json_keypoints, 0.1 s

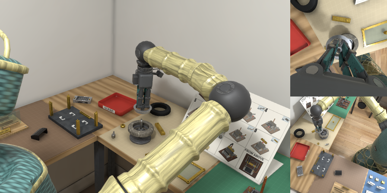R 775 -206 157, -1 0 -100, -92 -39 1, 14. Camera -397 -453 820, 87 18 -47, 23 -97 6
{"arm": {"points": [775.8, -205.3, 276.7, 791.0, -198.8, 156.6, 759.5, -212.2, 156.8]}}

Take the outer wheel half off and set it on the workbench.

{"arm": {"points": [822.8, -197.5, 269.3, 832.3, -194.0, 149.3, 813.9, -201.8, 149.3]}}
